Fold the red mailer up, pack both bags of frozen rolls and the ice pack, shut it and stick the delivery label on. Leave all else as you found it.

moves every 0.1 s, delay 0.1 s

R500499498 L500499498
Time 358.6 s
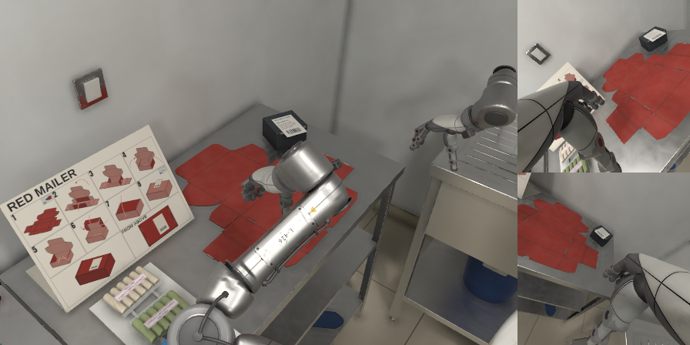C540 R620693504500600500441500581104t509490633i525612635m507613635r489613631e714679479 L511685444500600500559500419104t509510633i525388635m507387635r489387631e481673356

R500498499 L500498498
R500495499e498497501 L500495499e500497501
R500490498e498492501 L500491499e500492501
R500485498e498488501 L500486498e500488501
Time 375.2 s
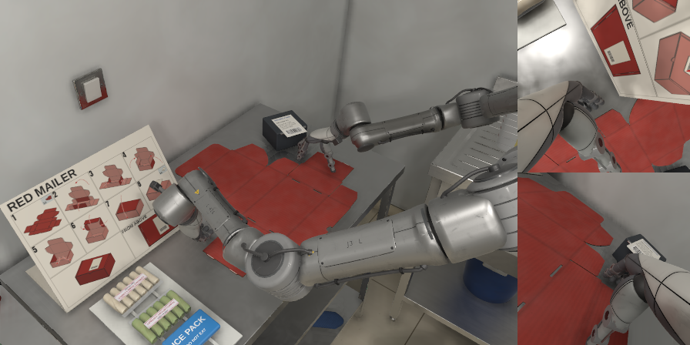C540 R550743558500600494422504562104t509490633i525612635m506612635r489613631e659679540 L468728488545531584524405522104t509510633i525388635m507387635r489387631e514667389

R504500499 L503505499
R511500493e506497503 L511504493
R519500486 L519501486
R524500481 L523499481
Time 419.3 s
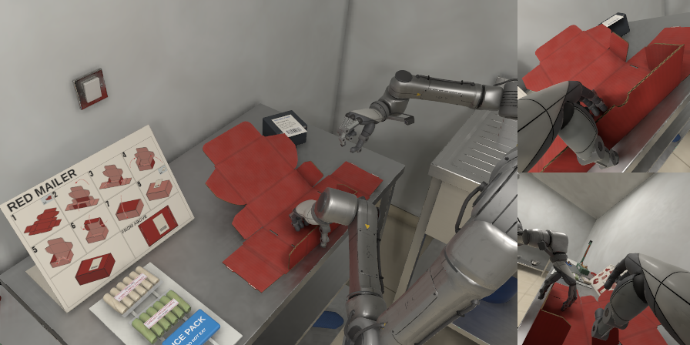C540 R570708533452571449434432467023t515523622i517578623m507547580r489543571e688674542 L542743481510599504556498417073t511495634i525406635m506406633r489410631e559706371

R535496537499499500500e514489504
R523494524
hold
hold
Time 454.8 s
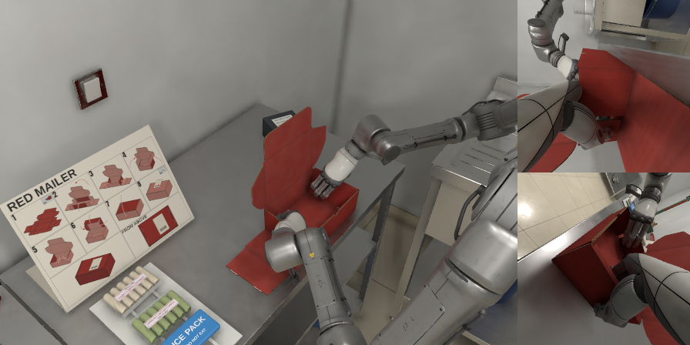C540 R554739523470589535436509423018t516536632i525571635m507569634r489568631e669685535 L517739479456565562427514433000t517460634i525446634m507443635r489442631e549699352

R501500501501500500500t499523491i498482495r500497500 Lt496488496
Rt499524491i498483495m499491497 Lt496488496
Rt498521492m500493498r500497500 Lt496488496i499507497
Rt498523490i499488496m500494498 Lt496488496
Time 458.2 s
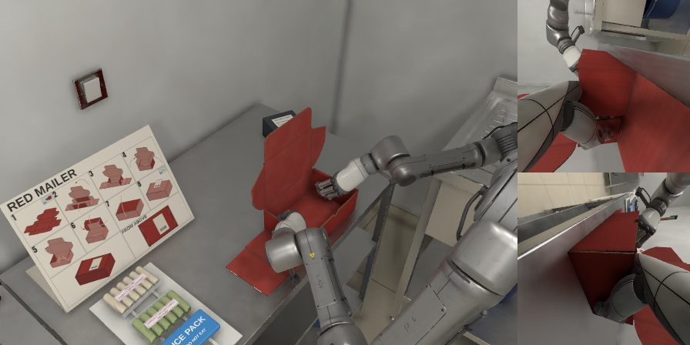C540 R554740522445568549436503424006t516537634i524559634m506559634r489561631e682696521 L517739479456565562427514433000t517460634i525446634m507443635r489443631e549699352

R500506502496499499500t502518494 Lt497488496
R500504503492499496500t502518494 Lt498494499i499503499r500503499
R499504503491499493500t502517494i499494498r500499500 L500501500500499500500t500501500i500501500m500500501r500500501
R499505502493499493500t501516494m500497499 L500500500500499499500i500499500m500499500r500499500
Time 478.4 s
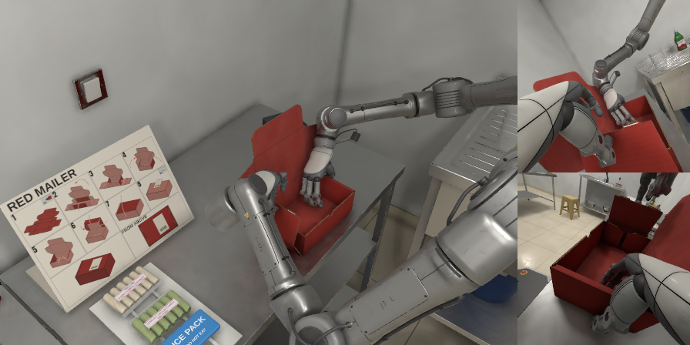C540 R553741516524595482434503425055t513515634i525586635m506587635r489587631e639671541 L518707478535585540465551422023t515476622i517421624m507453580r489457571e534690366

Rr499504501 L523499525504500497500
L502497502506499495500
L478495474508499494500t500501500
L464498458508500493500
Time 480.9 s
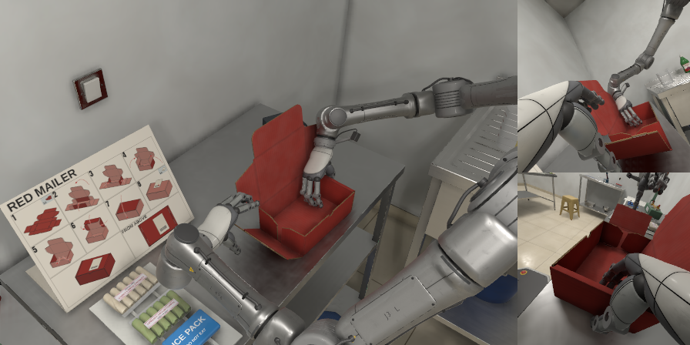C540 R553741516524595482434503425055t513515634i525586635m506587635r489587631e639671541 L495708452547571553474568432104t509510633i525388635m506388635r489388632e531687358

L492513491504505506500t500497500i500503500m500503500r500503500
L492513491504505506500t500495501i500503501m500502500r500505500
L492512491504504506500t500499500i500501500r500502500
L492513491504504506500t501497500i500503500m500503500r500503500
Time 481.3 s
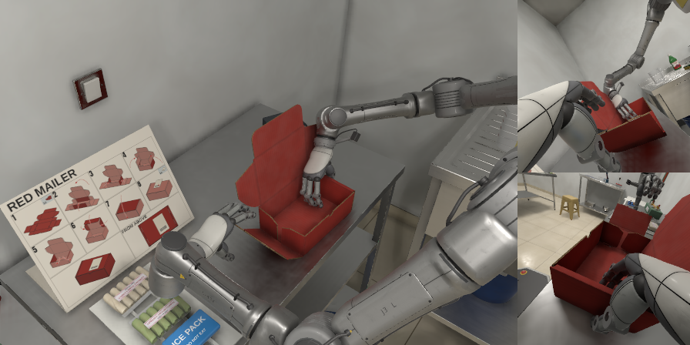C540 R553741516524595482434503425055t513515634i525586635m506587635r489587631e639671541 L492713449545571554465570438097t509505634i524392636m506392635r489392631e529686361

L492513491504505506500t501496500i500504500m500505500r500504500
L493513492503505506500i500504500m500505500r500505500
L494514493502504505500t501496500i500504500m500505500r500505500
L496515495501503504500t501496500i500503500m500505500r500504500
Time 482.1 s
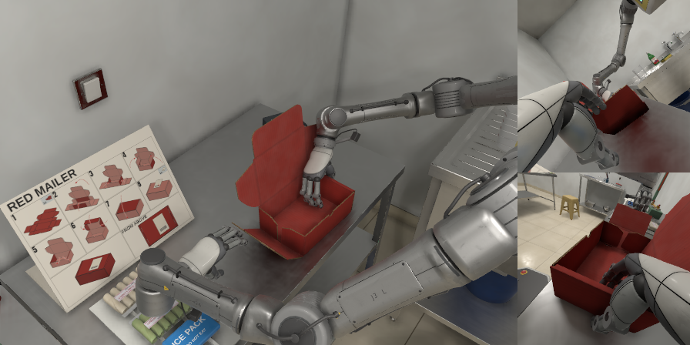C540 R553741516524595482434503425055t513515634i525586635m506587635r489588631e639671541 L486725443541572556450569448079t511496634i524401636m506402635r489402631e525682369

Rr499504502 L524495527508500503500t500501500m500499500r500499500
L526489531510501502500t500502500i501499500m500498500r500498500
Rr499503502 L527486533511502502500t499504500i501497500m500496500r500497500e513512509
L527486534512501503500t500502500i500499500m500497500r500498500e513511510
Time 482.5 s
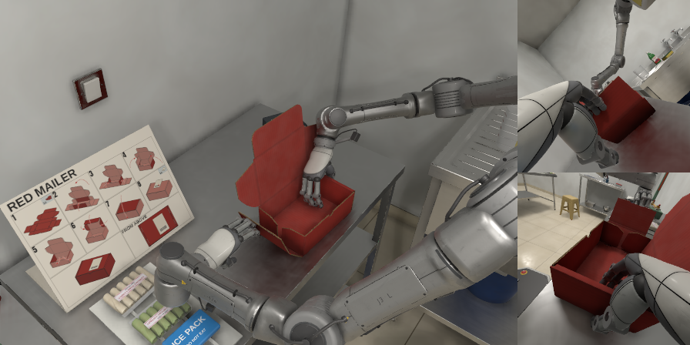C540 R553741516524595482434503425055t513515634i525586635m506587635r489588631e639671541 L495725455538567563447572456076t511495634i525403636m506403635r489402631e531688371

L527489533512501505500t499504500i500496500m500494500r500496500
L527492533512501506500t500502500i500497500m500498500r500498500
L524496530510501507500t500503500i500496499m500498500r500498500
L520499524507500507500i500497499r500499500
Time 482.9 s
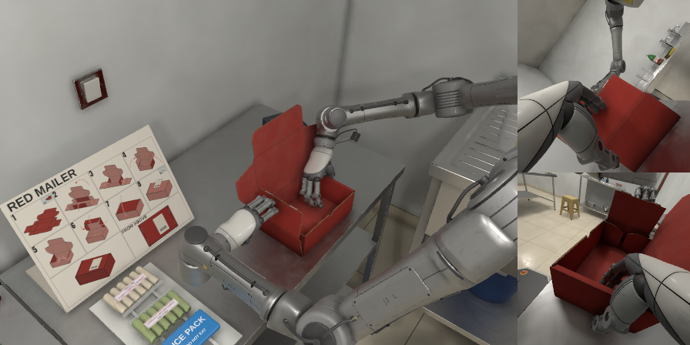C540 R553741516524595482434503425055t513515634i525586635m506587635r489587631e639671541 L506720470535558573441575470084t510499634i525399636m506398635r489398631e538694375

L516502519505499508500i500497499
L514505517504498509500
L511507514501496512500t500499500i500499500
L508508510498494513500i500502501m500502500r500501500
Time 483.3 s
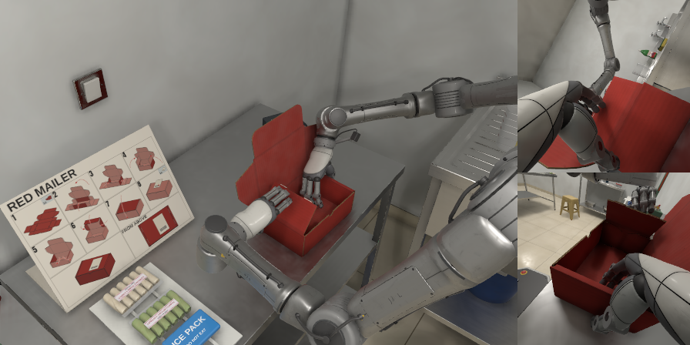C540 R553741516524595482434503424055t513515634i525586635m506587635r489587631e639671541 L513721479528555578432569475088t510501634i525397635m506398635r489397631e543698378

L506508506496492512500t500498500i500504501m500501500r500502500
L506508505494492511500t500494501i500508501m500502500r500504500
L505509503493492509500t500488501i500510501m500503500
L504509502493493507500t500483500i499512501m500505500
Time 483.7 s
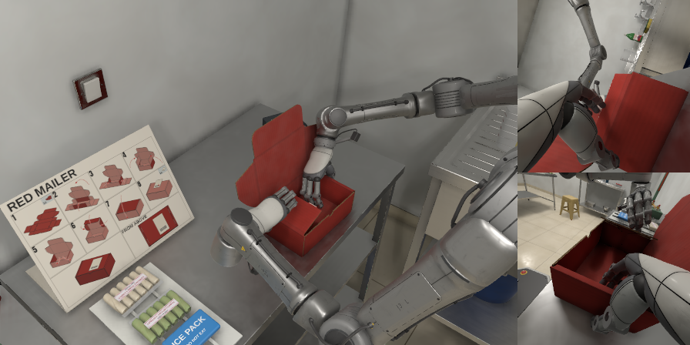C540 R553741516524595482434503425055t513515634i525586635m506587635r488587631e639671541 L515725483509563577424555465083t511498634i525398635m506399635r489400631e549701375

Rr499503502 L502507501496496504500t500486499i500511500m500505500
L501503500498498502500t499508499i500498499m501500500
Lt498514499i501495499m500498500
L501500500500500500500t498513499i501494499m500498500
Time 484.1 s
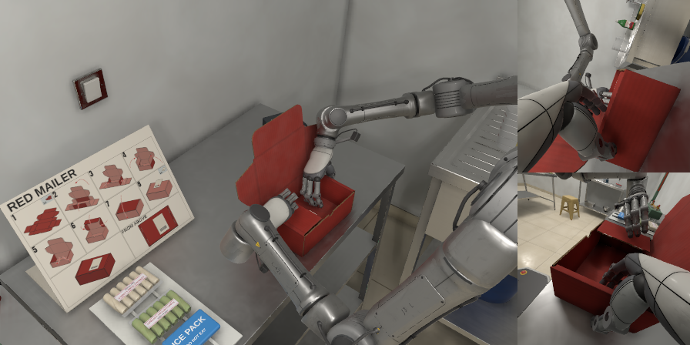C540 R553741516524595482434502425055t513515634i525586635m506587635r489587632e639671541 L516728483500569573423547456065t513486634i524406636m507404635r489401631e552703373

Lt499504500i501497500
L500500500499500501500t500499500i501501500r500502500
Rr499504501 L500502501497498502500t500493500i500506501m500502500
L501505501495497502500t501484500i500511501m500504500r500505500
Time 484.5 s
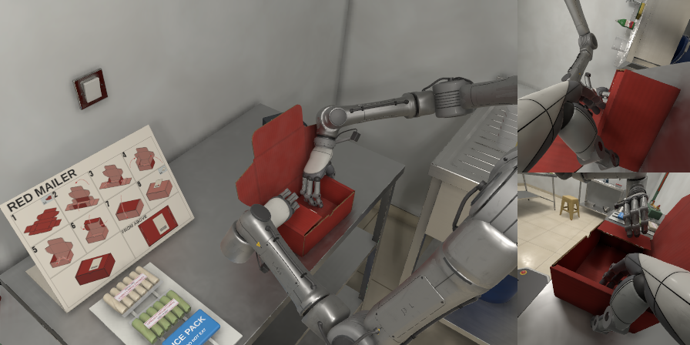C540 R553741516524595482434502424055t513515634i525586635m506587635r489587632e639671541 L516728483500569573423546456080t511497634i525400635m507402635r489402631e552703372

L501506502495496502500t502471497i499519500m500509499
L500505502495496503500t500482499i499513500m500505500r500504500
L501505501495496503500t499507500i501500500m500503500r500503500
L502505501495496503500t499509501i501498500m500503501r500505500
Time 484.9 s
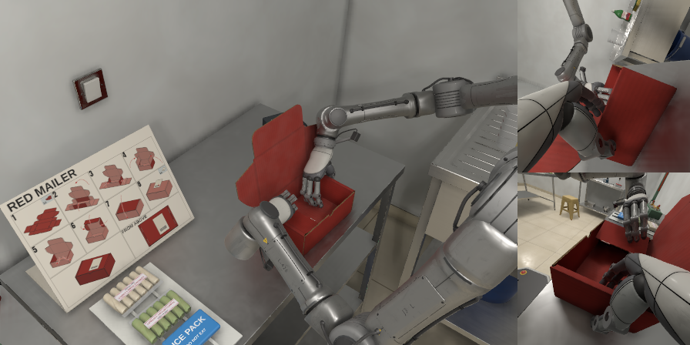C540 R553741516524595482434502425055t513515634i525586635m506587635r489587632e639671541 L516730483494573568424541449053t514480634i524412636m507409635r489406631e553703372

Rr499504500 L502505501495496503500t498509500
L501504500494496503500t500499500i501500500r500501500
L501504499494496503500t500499500i500501500r500503500
L501505498495497503500t500492500i500504500m500502500r500505500
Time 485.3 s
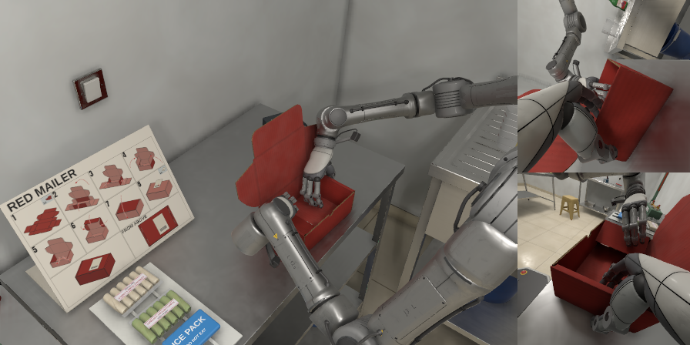C540 R553742516524595482434503425055t513515634i525586635m506587635r488588631e639671541 L516732484487579560426533441060t512487634i525410635m506412636r489411631e554704372

L501505498495497502500t500493500
Rr500503502 L500504499495496502500t500493499i500506500m500503499r500504500
Rr500502502 L500503499497496501500t500495499i500507500m500504499r500504500
L500503498498497500500t500496499r500504500
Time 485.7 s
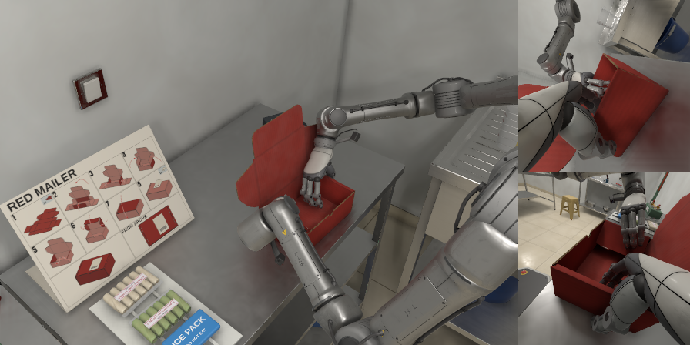C540 R553742516524595482434503425055t513515634i525586635m506587635r489588631e639671541 L516735483481582553429526435050t514480634i525412635m506414635r489416632e555704371

L500503498498497500500t500497500i500506500m500503500r500504500
L500503498498496500500t500497500i500506499m500503500r500503500
L500503498498496500500t500497500i500506499m500503500r500503500
L500503498497497500500t500495499i500506499m500503500r500503500
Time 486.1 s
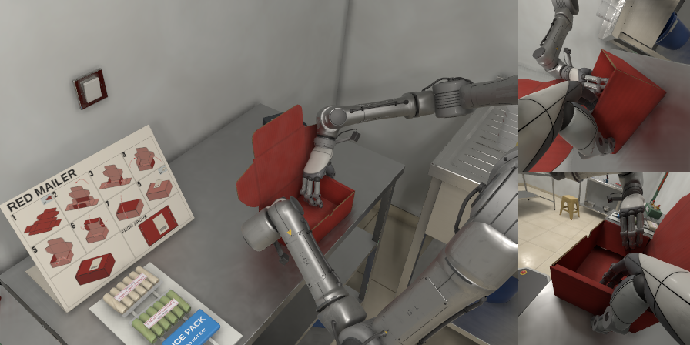C540 R553741516524595482434502425055t513515634i525586635m506587635r489587631e639671541 L516736482479584550432524431041t514475633i525417635m506419635r489421632e557705371

L500504498495497502500t500494499i500507500m500503500r500503500
Rr499502501 L500504499493498504500t500494499i500507500m500503500
L501505499489499507500t500494499i500507499m500504499r500502500
L501506500486500510500t500493499i500507499m500504500r500503500
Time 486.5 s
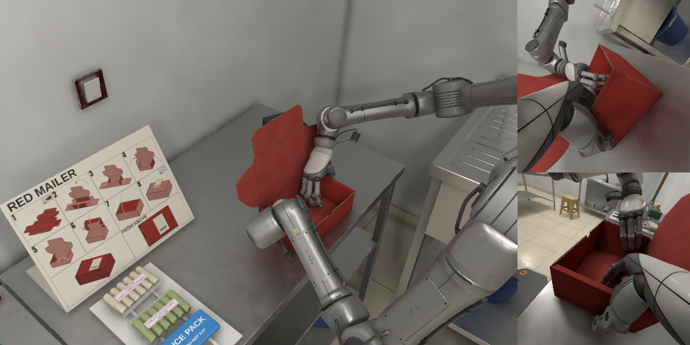C540 R553741516524595482434502425055t513515634i525586635m506587635r489587631e639671541 L515737481476586544435519427032t515470633i525421635m506422635r489425631e558706372

L501506501485500512500t500493499i500507499m500504500r500503500
L501505501488500510500t500492498i499507499m500504500r500503500
L500503499493500505500t500491497i499509498m500504499r500503500
L498502498t500489497i500510498m500504499
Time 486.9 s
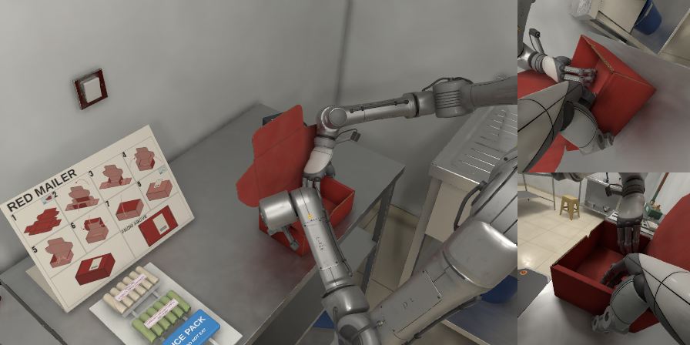C540 R553741516524595482434502425055t513515634i525586635m506587635r489588631e639671541 L515740481461589526434493425024t516466633i524425635m506427635r489428631e556705376

Lt500488497i500511498
L498502497t500487496m500504499
L498501497t500487496i499512498
L497501497t500486495m500505498
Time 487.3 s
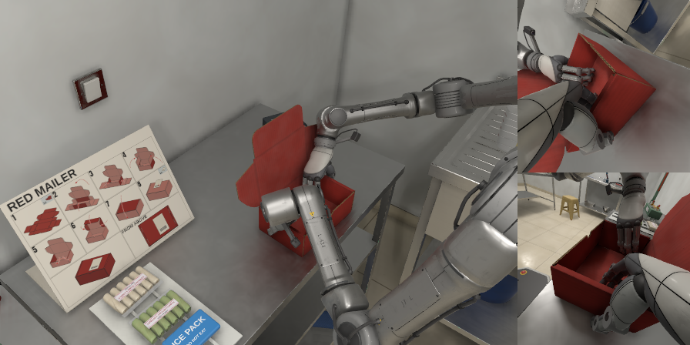C540 R553741516524595482434502425055t513515634i525586635m506587635r489588631e639671541 L515739481461589524434491425023t516465632i525425635m506427635r489430632e556705377

Rr499501501 L497501496t500485495i499513497
Lt500484494i499514496m500506498
L497501496t500484494i499515496m500507498
Lt500483494i499516496
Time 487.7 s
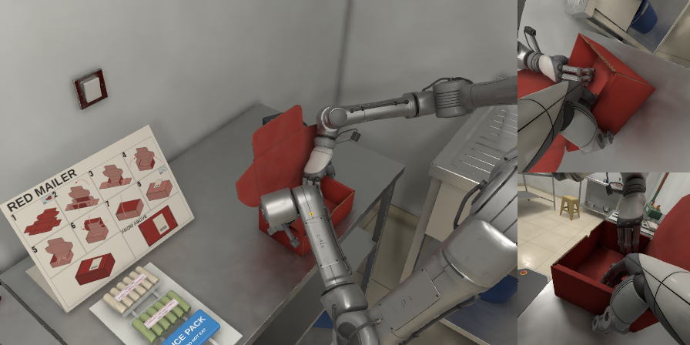C540 R553741516524595482435502424055t513515634i525586635m506587635r489588631e639671541 L515739481461589524434491425022t516464632i524425635m506427634r489430632e555704376

Rr499500501 Lt500483494
L498500497t500482493i499516496m500507498
Lt500481493i499516496m500507498
Rr500499501 Lt500479492i499519495m500509498r500502500
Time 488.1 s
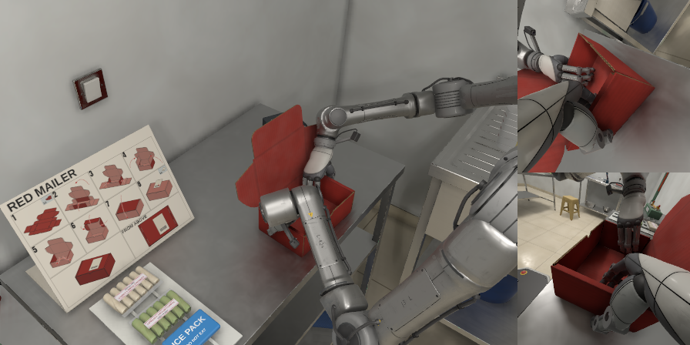C540 R553741516524595482435502424055t513515634i525586635m506587635r489588631e639671541 L514739480461589524434491425018t517462632i525427635m507429634r489430632e555704376

L499500498500500501500t500478491m500509497r500503500
L499499498t500477490i498518494m499509497r500503500
L500498498501500501500t500476490i498516495m499508498r500503500
Rr499500501 L501496500t500478490i498514495m500507498r500503500
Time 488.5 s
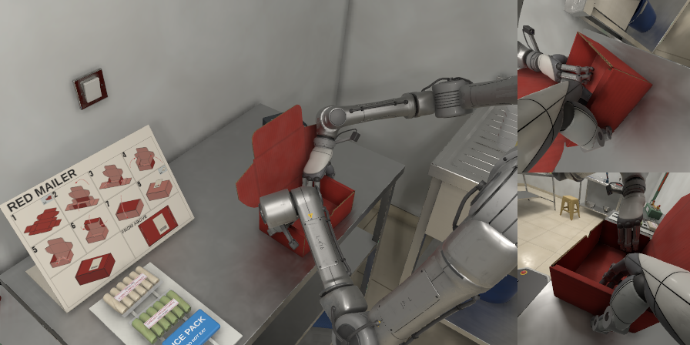C540 R553741516524595482435502424055t513515634i525586635m506587635r489587631e639671541 L514740479460589524434490425005t518456630i525435633m506435633r489434632e555704376

L501495500501500502500t499482492i498512496
L501495501501500502500t499479491i498514495m500507498r500502500
L501496500t500475488i498516494m499508497
Rr498500501 L501497500501500501500t500474487i498517494
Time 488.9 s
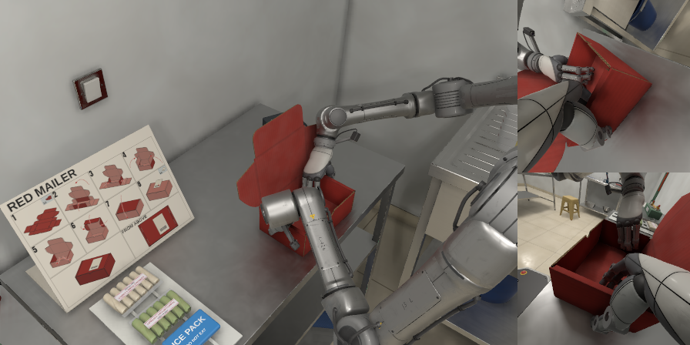C540 R553741516524595482435502424055t513515634i525586635m506587635r489587631e639671541 L514739479458587525435490425004t518456631i525436634m507436634r489436632e556705375

Lt500471486i497519493m499511496r500507497
Lt500470485i497520492
Lt501468483i497521491m500512495
L500498500502500501500t500471486i497518493m500510496r500504498
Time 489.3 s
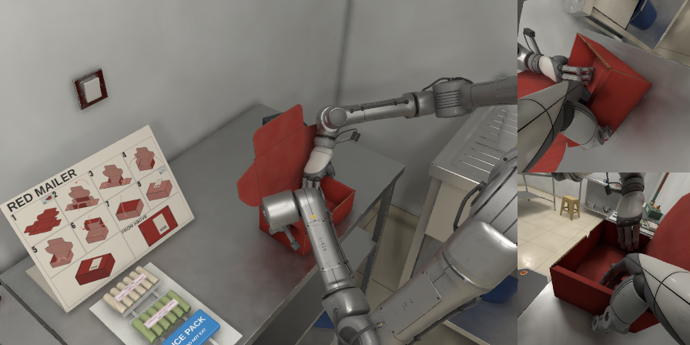C540 R553741516524595482435502424055t513515634i525586635m506587635r489587631e639671541 L514739479458587525434490425004t518457632i526437635m506437634r489438631e556705374

L501499499507501505500t498478491i495513495m500508497r500503499
L503500498511501508500t497482493i495510496m500506497r500502499
L504500498513501510500t496488496i498507498m500505498r500501500
L503500499514501511500t495493498i500504499m500503499e521508484
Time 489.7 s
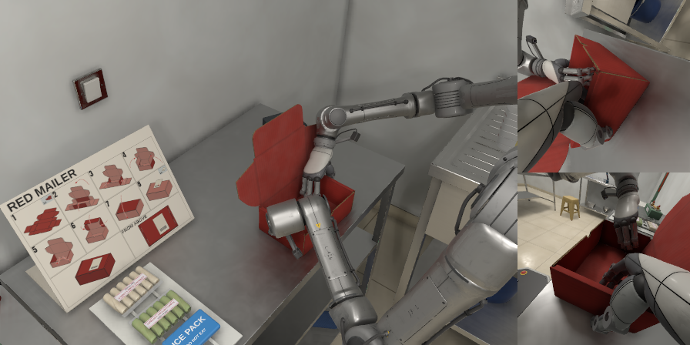C540 R553741516524595482435502424055t513515634i525586635m506587635r488587631e639671541 L514739480452580535434494425005t517458633i524437635m507437635r489437631e560706370

L503501500513501511500t495494498i500502499m500502499r499500500
Rr499500502 L503503499511501510500t495492497
L502505499507500506500t496489496i500503499m500503499r500501500
L502507500t496487496
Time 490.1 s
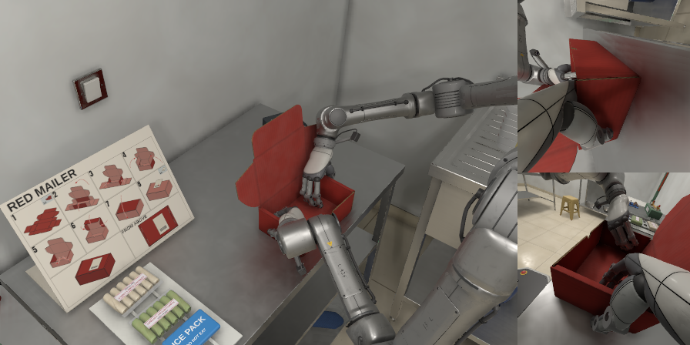C540 R553741516524595482435502424055t513515634i525586635m506587635r488587632e639671541 L514738480441565549434497425006t517460634i525438634m507438634r488438631e568709363

Rr500500501 L502510499t496487496
L501513499t495488496i499502500r500502499
L501515499t501488496i499505499m499503499
L501516499t501488496
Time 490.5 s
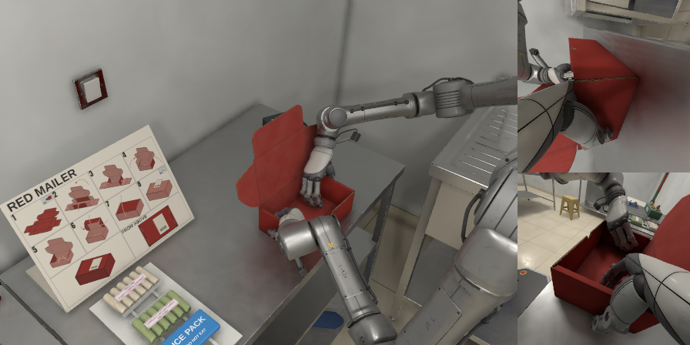C540 R553741516524595482434502424055t513515634i525586635m506587635r488587632e639671541 L514739480442565548435498424006t517460634i525439634m507439634r489439631e568709364

L501516499t501488496r500501500
Rr501500500 Lt501488496
Lt501488496
Rr501500500 Lt501487496
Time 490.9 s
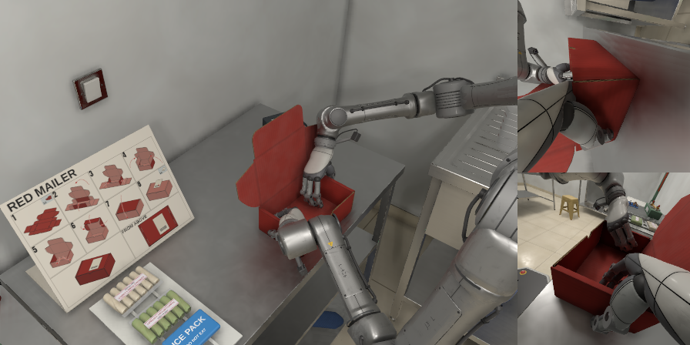C540 R553741516524595482434502425055t513515634i525586635m506587635r488587632e639671541 L515740480442567547435497424006t517462634i524440634m506440634r489439631e568709364

Lt501487496
Lt501487496
R501500500502501500500 L500513499503502503500t501487496
R501486497507503505500 L500512499503502502500t501487496m500501500
R501469496509505510500 L499510498503502500500t501492498i500502499
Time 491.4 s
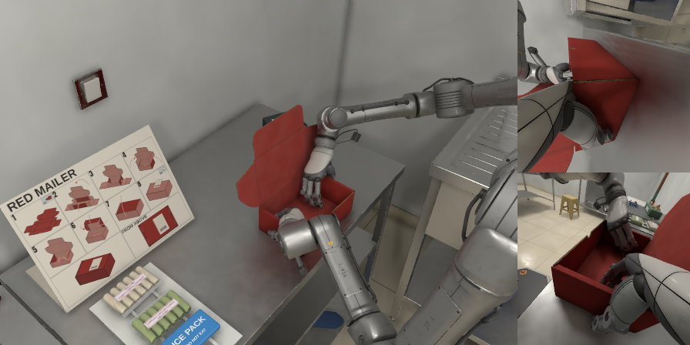C540 R554741516524596483434503425055t513515634i525586635m506587635r489588631e639671541 L515740480443567547435497424006t517462634i524440634m506440634r489440631e568709364

R504454497507507513500 L500507498503501500500t500498500i500501500m500501500
R510450502504509513500 L499506499503501500500t500501500i500499500m500500499r500499500e501499498
R516454508502512510500 L499504500502501499500m500499500
R520462514501515506500 L499502499502501498500t500498500i500501500m500500499r500500501
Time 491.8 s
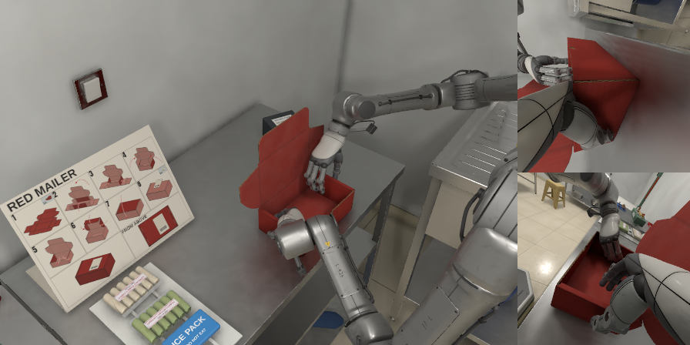C540 R555725516506599492426498432055t513515634i525586635m506587635r489587632e655668548 L515740480445569547435500424008t516463635i525440634m506440634r489440631e567709364

R524475520500517502500e540495505 L498501499502501498500t500498499i500501500m500499500r500499500
R527484523499518499500 L498499499501501498500t500500499i500498500m500497500r500498500
R528488524498519498500 L499497498500501497500t499505499i500493500m500493501r500494499
R525489523498519498500m500499500r500499500 L500494497499501495500t500501499i500497500m500498500r500496500
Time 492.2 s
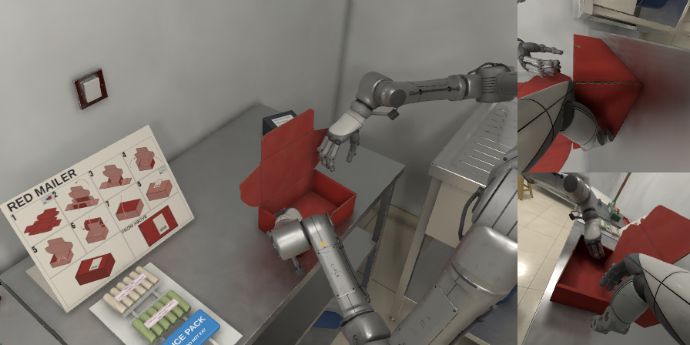C540 R562713523499600492414495449055t513515634i525586635m506587635r489587632e672665551 L514740480448570548434503425008t516464634i525440634m506439634r489438631e565708364

R518491519496518499500 L502487496495501491500t499503500i500495501m500496501r500494500
R510492515495517500500m500501500r500499500 L503480495491501487500t500502501i500496501m500496501
R504495512493517501500t500505500i500497500m500499500 L503476495489501484500t499506501i500492501m500492501r500493500
R500496511493517502500t500502500i500498500m500498500r500498500 L503475495489500484500t500502500i500497500m500497500r500498500
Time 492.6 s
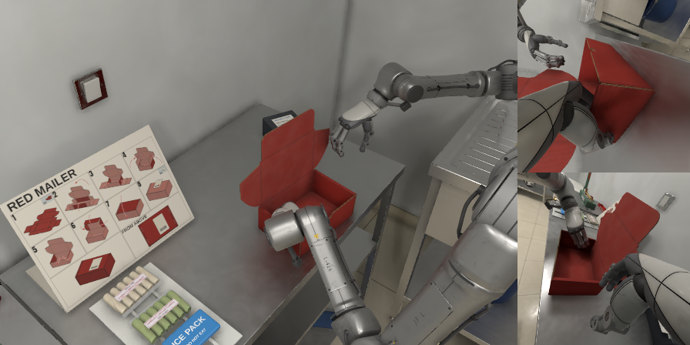C540 R572709533498599486403494478055t513515634i525586635m506586635r489586632e685663550 L515735479458580544434506425019t516468634i525433635m506432635r489431631e559706365

R498496509493517503500t500504500i500498500m500499500 L503474494489499484500t499504500i500495500m500496500r500496500e477490516
R498495508492517503500t500500499 L502472493489497485500t500501500i500499500m500499500r500499500
R499496507492516503500t500501500r500499499 L500472491489494485500t499504500i500495500m500496500r500496500
R498496507492516504500t500505500i500497500m500498500r500498499 L498473489490492485500t500502500i500498500m500498500r500498500
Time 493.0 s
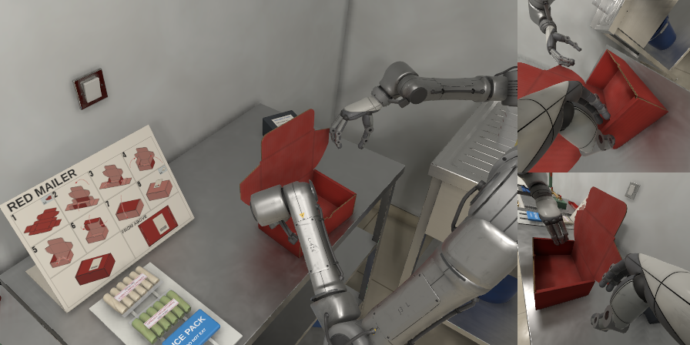C540 R571707537491597477400491501049t513519634i525584635m506585635r489585632e689667547 L517726477475592532436509424028t515472634i525427635m506427635r489427631e549702370

R497496507493517504500t500501500i500498500 L494476486491490486500t499504500i500495500m500496500r500496500
R498497507493517503500i500499500m500500501r500498500 L491480484492488488500t500502500i500499500m500499500r500499500
R498497506492517503500t500504500i500497500m500499500 L488485482492486490500t499504500i500496500m500496500r500496500
R497496507492517504500t500501500i500498500m500498500 L487489480493485491500t500502500i500499500m500498500r500498500
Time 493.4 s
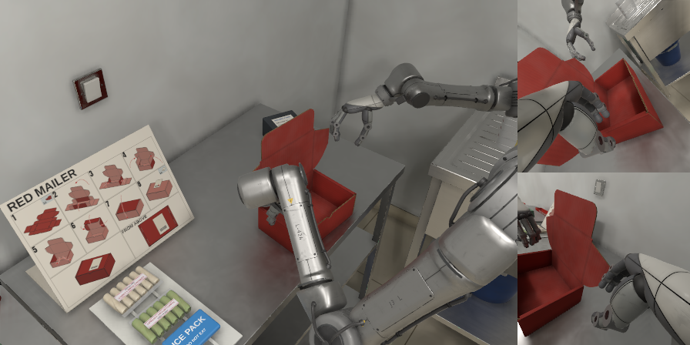C540 R569705541477592469406487530046t514520634i524582635m506584635r489583631e692674542 L515715470493599515451510413036t514475634i525423635m506423635r489423631e543698372

R497496507492516504500m500498500r500499500 L486490479494484491500t499504500i500496500m500495500r500495500
R498497506492516503500t500505499i500496499m500497499r500498500 L484491478494484492500t500501500i500499500m500499500r500499500e498498497
R498496506493517503500t500501500i500499500m500498500 L482492478494484493500t499504500i500496500m500496500r500496500
R498496506493517503500t500499500m500499500r500498500 L478494477495483495500t500502500i500499500m500499500r500499500
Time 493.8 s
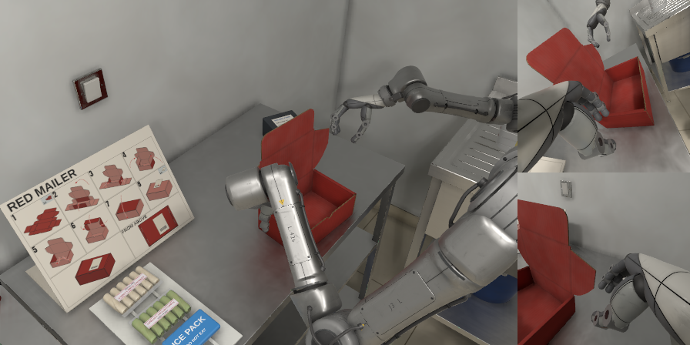C540 R567703544464586464417488554041t514523634i524579635m506581635r489581631e693682535 L509710461505600505474506404043t514479634i525420635m506419635r488419631e542697370

R497497506492517503500t500503500i500498500m500499500 L471497474497482498500t499505500i500496500m500496500r500496500
R497497506492517503500t500501500i500498500m500498500 L466499472498482500500t500501500i500499500m500499500r500499500
R497496506493516504500i500499500m500499500r500498500 L463500471499482502500t499504500i500496500m500496500r500496500
R497496506493516503500t500505500i500497500m500498500r500497500 L463501471499481502500t500501500i500498500m500499500r500499500e501500490
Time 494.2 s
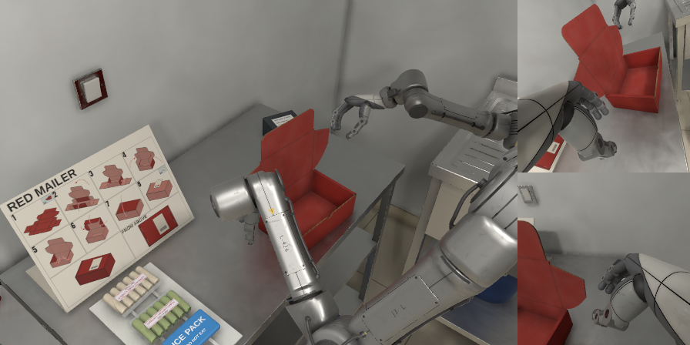C540 R566702547451580465434493575036t514526634i524577635m506579635r489579631e690691526 L497709451509600502500502400050t513482634i525416635m506416635r488416631e541696364

R498497507492517503500t500501500i500499500r500499500 L463501472499481502500t499504500i500495500m500496500r500496500e501500493
R498497505493515503500t500501500i500499500m500499500r499499500 L463501473499482503500t500501500i500499500m500499500r500499500e500498494
R499498503496508502500t500498500i500501500m500498500 L463501472499482503500t499504500i500496500m500496500r500496500e498497494
R500499500 L464500472499481502500t500502500i500499500m500498500r500498500
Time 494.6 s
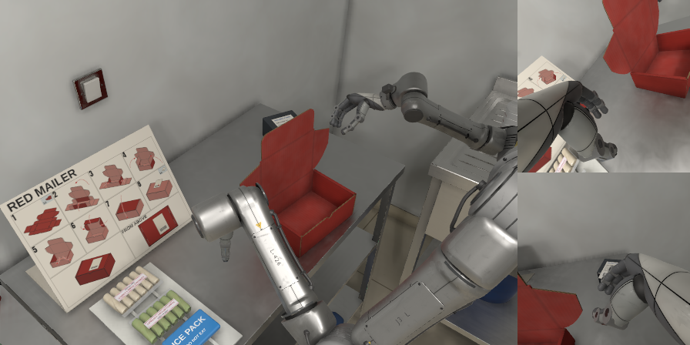C540 R564700551440574469454499589033t515527634i524575635m506578635r489577631e685698517 L481710439506600502528501404057t513485634i525413635m506413635r488412631e541695360

L464500472498481502500t499505500i500496500m500495500r500495500
L463500472498481503500t500502500i500498500m500498500r500498500
L463501473499481503500t499504500i500495500m500496500r500496500
L463501473499481503500i500497500m500498500r500498500
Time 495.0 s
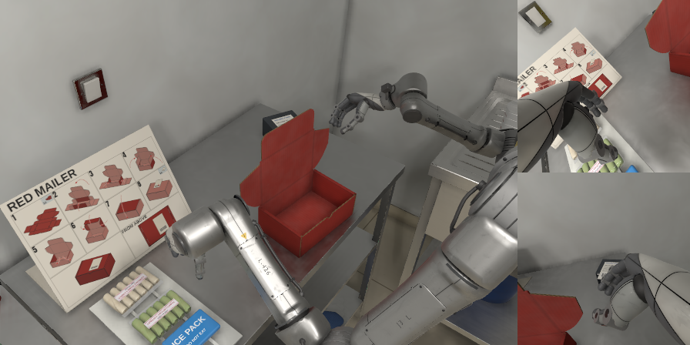C540 R564700551439573469455500589034t515526634i524576635m506576635r488576631e684699516 L464710427503600502553500415064t512489634i525409636m506409635r488408631e540694357

L464501473498482503500t499505500i500495500m500495500r500495500
L468500476499484502500t499507499i500493500m500493500r500493500
L482499486499491502500t499506499m500493500r500493500
Lm500496500
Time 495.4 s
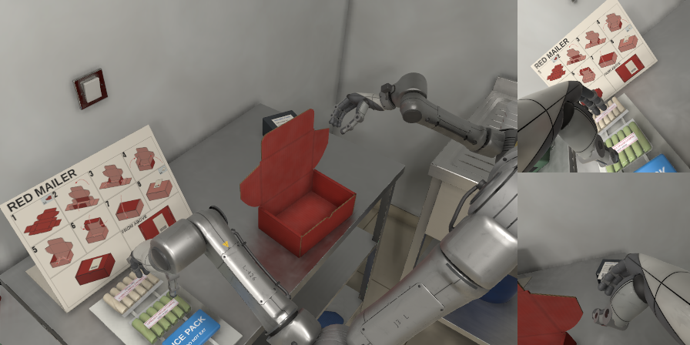C540 R564700551439573469455500589034t515526634i524576635m506576635r488576631e684699517 L449711415501600501574500433076t511495634i525403636m506403635r488403631e537692358

hold
Lt500501500
L502499500500500500500
L501500500
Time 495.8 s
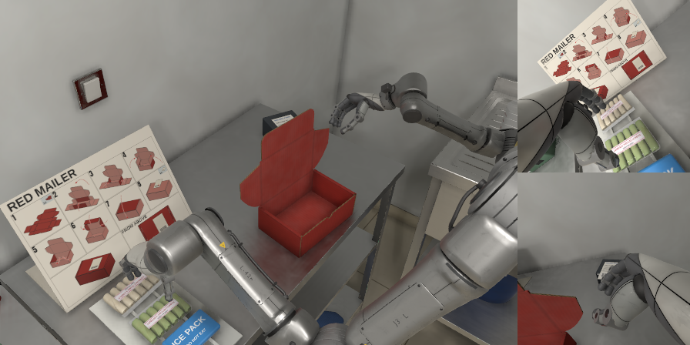C540 R564700551439573469455500589034t515526634i524576635m506576635r488576631e684699517 L447711414499600500575501434083t511498634i525400636m506399635r488399631e537691357

L501511500i500499500
L502526500501499501500
L503536499t500501500m500499500e515512506
L503538500501499501500
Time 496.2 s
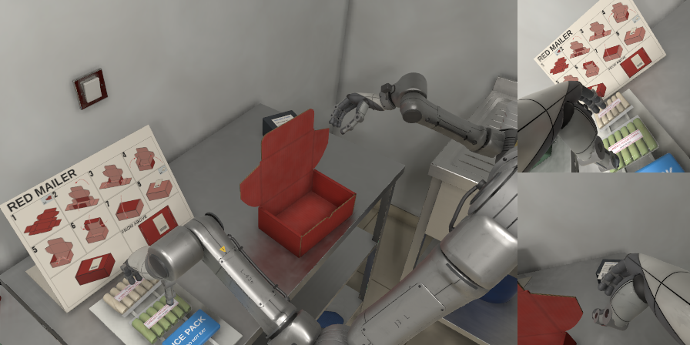C540 R564700551439573469455500589034t515526634i524576635m506576635r488576631e684699517 L447716414499600501576501435084t511499634i525399636m506399635r488399631e539693358

L502538500
L501538500
L501530500500500501500
L501520500
